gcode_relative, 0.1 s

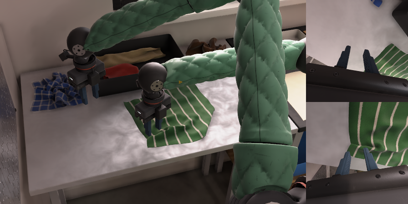R 531 439 51, 0 -1 -100, 60 -80 0, 33. L 617 637 126, 0 0 -100, 64 -77 0, 33. Camera -356 519 943, 75 -7 -66, -9 -100 0

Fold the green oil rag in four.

T1 G91 G1 X13.7 Y-10.3 Z5.4 A0.5 B0.0 C1.0 S33.0
T2 G91 G1 X3.7 Y-4.1 Z-0.7 A0.4 B0.0 C4.0 S33.1
